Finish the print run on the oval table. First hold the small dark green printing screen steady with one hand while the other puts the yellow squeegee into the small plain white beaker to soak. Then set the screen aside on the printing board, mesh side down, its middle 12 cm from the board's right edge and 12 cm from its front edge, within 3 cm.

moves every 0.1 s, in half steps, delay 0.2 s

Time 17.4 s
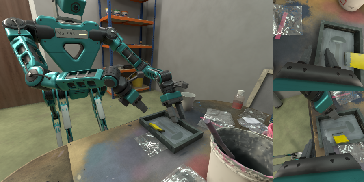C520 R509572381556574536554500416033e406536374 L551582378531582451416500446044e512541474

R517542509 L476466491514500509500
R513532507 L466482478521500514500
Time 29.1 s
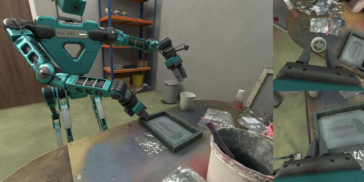C520 R514583383556574536554500416013e411534380 L564545421551582476438516423050e523502507

hold
R496490498
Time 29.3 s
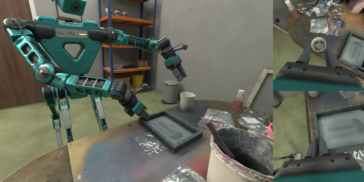C520 R514583383556574536554500416013e411534380 L564545421552582475438515423050e523502507

R491480494e489508496
R491474494
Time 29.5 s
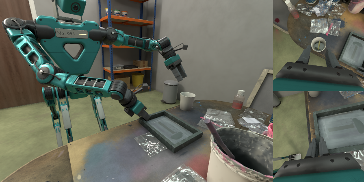C520 R513582382556575536554500416013e411535379 L564545421552582475438515423050e523502507

R491476494
hold
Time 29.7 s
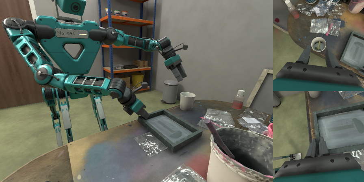C520 R512580382556575536554500416013e410535379 L564545421552582475438515423050e523502507

R499494498
hold
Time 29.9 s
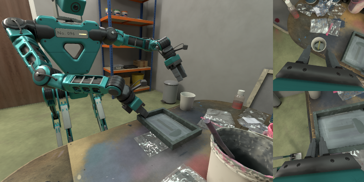C520 R511578382556575536554500416013e409536378 L564545421552582475438515423050e523502507

hold
R484500489
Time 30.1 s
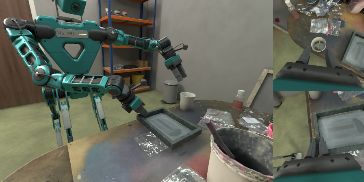C520 R511578382556575536554500416013e409536378 L564545421552582475438515423050e523502507

R465500477
R445500464
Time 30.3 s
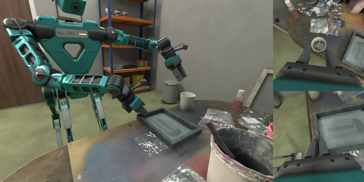C520 R510578381556575536554500416013e407536377 L564545421552582475438515423050e523502507

R433500458
R426500456
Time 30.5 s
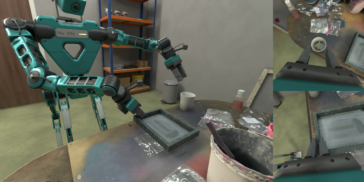C520 R504578377556575536554500416013e402539374 L564545421552582475438515423050e523502507

R426500456
R426498453e434520480
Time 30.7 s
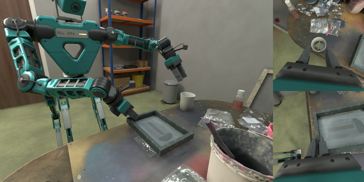C520 R496578372556575536554500416013e394542370 L564545421552582475438515423050e523502507

R425500454
R426500456
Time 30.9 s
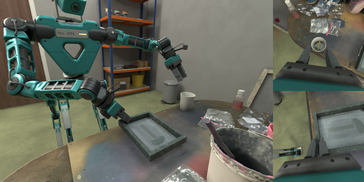C520 R488578367556575536554500416013e387544368 L564545421552582475438515423050e523502507

R428500455
R428500455
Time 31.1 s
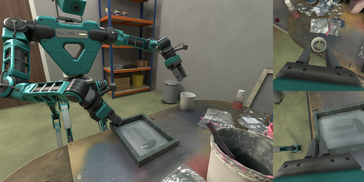C520 R478578361556575536554500416013e379546366 L564545421552582475438515423050e523502507

R428500455
R435504461
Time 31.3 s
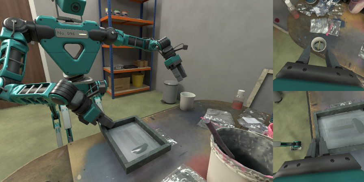C520 R472578357556575536554500416013e372546364 L564545421552582475438515423050e523502507

R447508467e460504500
R465514477e475506504
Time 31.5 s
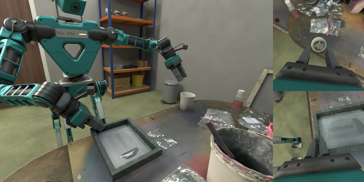C520 R464579353556574536554500416013e366546362 L564545421552582475438515423050e523502507

R477522487
R488520491
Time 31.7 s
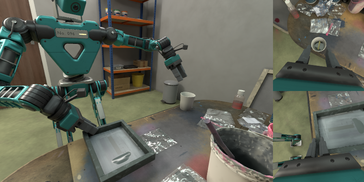C520 R460580350556574536554500416013e363546363 L564545421552582475438515423050e523502507

R492514493
R495506496499500498500
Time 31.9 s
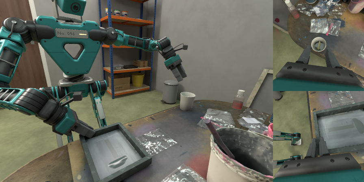C520 R458583349556575536554500416013e362547363 L564545421552582475438515423050e523502507

R497502500
hold
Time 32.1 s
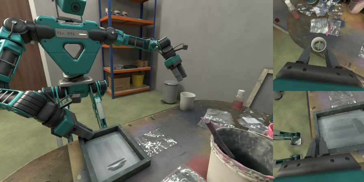C520 R458583349556574536554500416013e362547363 L564545421552582475438515423050e523502507

hold
R500500500500500500523
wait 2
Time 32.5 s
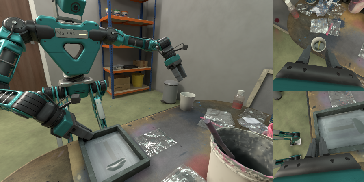C520 R458583349556574536554500416013e362547363 L564545421552582475438515423050e523502507

hold
hold
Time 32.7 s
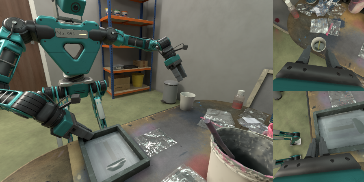C520 R458583349556574536554500416022e362547363 L564545421552582475438515423050e523502507

hold
hold
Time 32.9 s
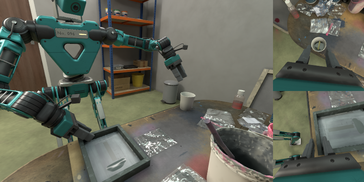C520 R458583349556574536554500416036e362547363 L564545421552582475438515423050e523502507

hold
R499494498
R495484496
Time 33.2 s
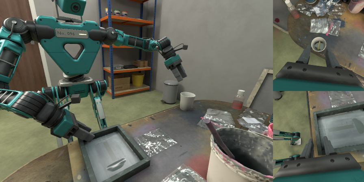C520 R458583349556574536554500416036e362547363 L564545421552582475438515423050e523502507

R491470494
R487456493
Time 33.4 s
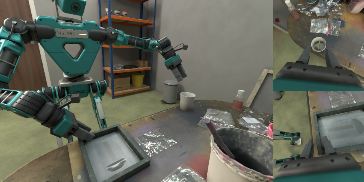C520 R457582348556574536554500416036e361546363 L564545421552582475438515423050e523502507

R480442493500500500514
R470432493
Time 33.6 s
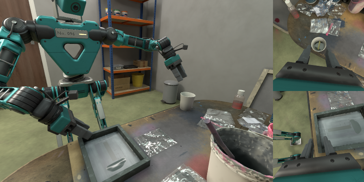C520 R456577347556574536554500416036e360545361 L564545421552582475438515423050e523502507

R465426494
R464422495
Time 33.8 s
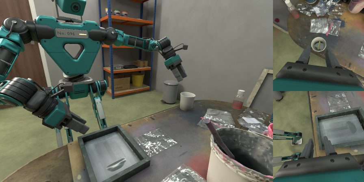C520 R451568346556574536554500416049e357543359 L564545421552582475438515423050e523502507

R466432498
R473446498
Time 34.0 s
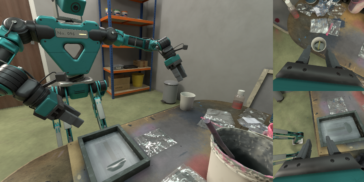C520 R448561346556574536554500416050e353540357 L564545421552582475438515423050e523502507

R484468499e495494496
R493486500
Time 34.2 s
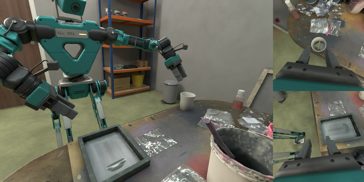C520 R445555346556574536554500416050e351538356 L564545421552582475438515423050e523502507

hold
hold
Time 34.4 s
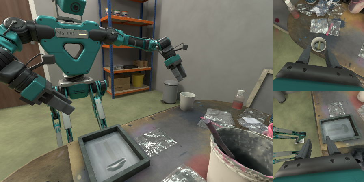C520 R444553346556574536554500416050e351538356 L564545421552582475438515423050e523502507

hold
hold
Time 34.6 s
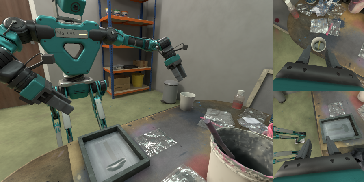C520 R444553346556574536554500416050e351538356 L564545421552582475438515423050e523502507

hold
hold
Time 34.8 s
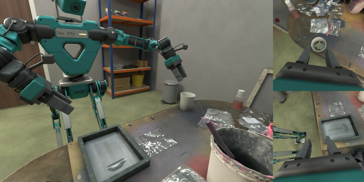C520 R444553346556574536554500416050e351538356 L564545421552582475438515423050e523502507

hold
hold
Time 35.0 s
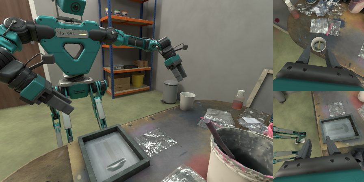C520 R444553346556574536554500416050e351538356 L564545421552582475438515423050e523502507

hold
hold
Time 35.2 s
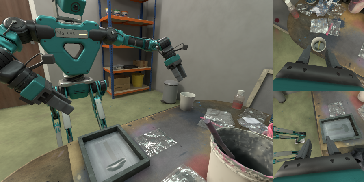C520 R444553346556574536554500416050e351538356 L564545421552582475438515423050e523502507

done
